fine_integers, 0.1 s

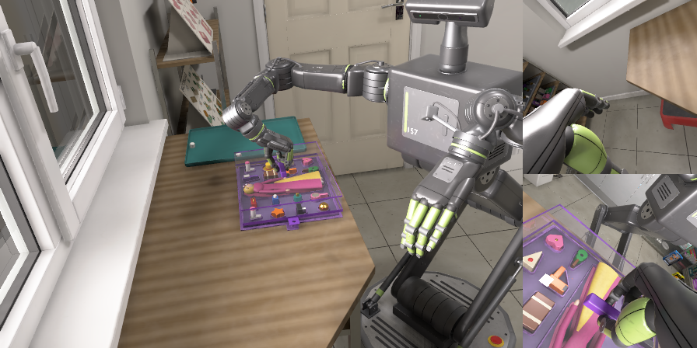R 345 -317 82, -2 2 -100, -89 45 2, 3, tips 15 34 123, 16 62 125, 7 44 66, -10 41 59, -21 41 54. L 454 288 241, 0 0 -100, -100 0 0, 96, tips 15 12 123, 21 -106 124, 4 -106 125, -13 -107 122, -28 -104 102. Base. Camera 1033 702 762, -45 -75 -49, -82 56 -11
34479,-31670,8199,16406,-26740,-363,328,1540,3436,12290,1557,6177,12452,675,4351,6647,-991,4087,5877,-2129,4076,5365,45408,28847,24106,22192,-22211,-35,9600,1506,1197,12309,2109,-10565,12424,399,-10619,12530,-1253,-10689,12154,-2814,-10437,10222,0,0,0

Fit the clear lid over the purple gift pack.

34384,-31740,8390,16166,-26872,-182,463,1582,3376,12371,1557,6277,12452,675,4451,6547,-991,4187,5877,-2060,4093,5361,45458,28789,24115,22187,-22205,-29,9600,1505,1197,12309,2109,-10565,12424,399,-10619,12530,-1253,-10689,12154,-2814,-10437,10222,-8,-12,0
